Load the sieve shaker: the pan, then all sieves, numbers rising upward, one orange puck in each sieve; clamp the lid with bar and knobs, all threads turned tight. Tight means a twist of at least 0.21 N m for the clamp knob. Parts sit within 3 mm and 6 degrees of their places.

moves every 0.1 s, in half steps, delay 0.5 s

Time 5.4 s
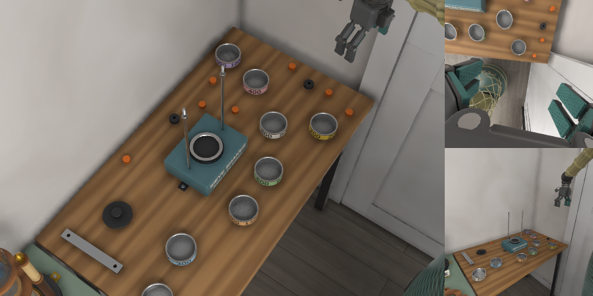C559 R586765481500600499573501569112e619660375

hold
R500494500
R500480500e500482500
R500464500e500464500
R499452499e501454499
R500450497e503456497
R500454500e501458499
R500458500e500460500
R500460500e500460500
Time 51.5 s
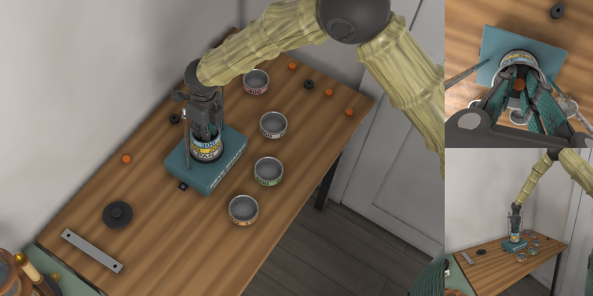C559 R493828461500600500558500581018e557676422

hold
R501498499
hold
R500490500
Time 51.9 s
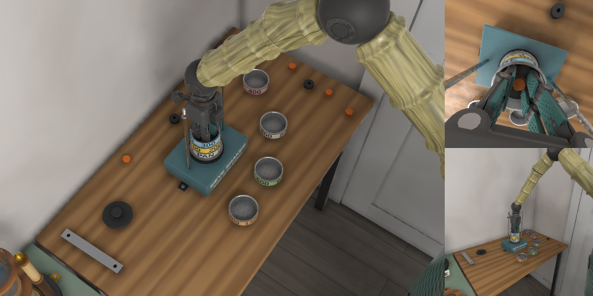C559 R493828461500600500558500581027e557676422

R500476500
R497464500
R494462503
R483472514
R465484527
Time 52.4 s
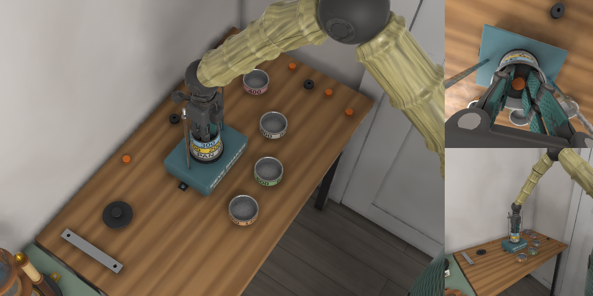C559 R493828461500600500558500581024e557676422

R448494544
R435500559
R440506568
R456512567
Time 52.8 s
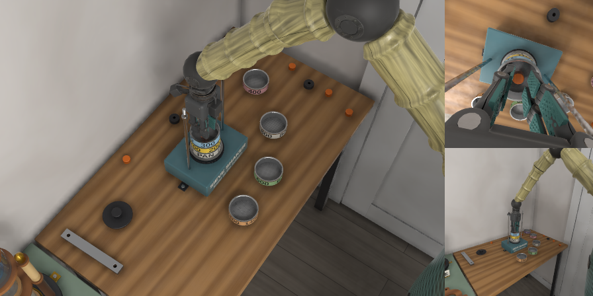C559 R491821462500600500558500581024e559673421

R481516565501500501515
R504518562
R529524563501500501540
R553530568500500500531
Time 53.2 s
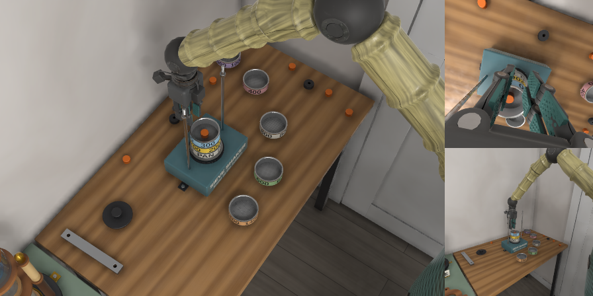C559 R479820474500600499559500581024e554682427

R567532568500500500540
R575534564501500501525
R580534559503500500516
R582532555
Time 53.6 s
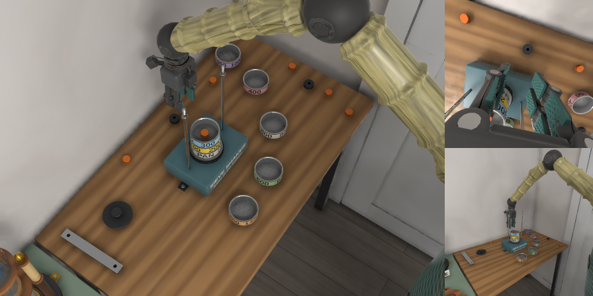C559 R478825488500600500559500581052e554689435

R585532552500500500500
R586534553
R585536552
R583538550
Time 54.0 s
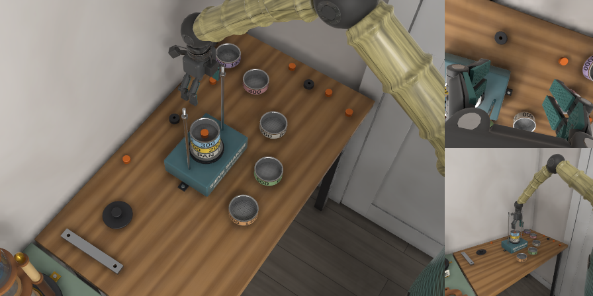C559 R494832502500600500559500581098e561691446

R579536549
R575538545
R560536537
R539532524
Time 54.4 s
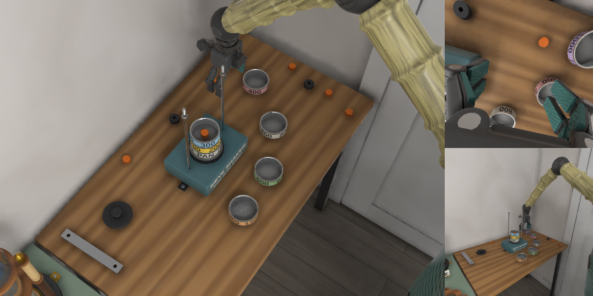C559 R512840514500600500558501581098e570693457

R521520510
R508508503
hold
hold
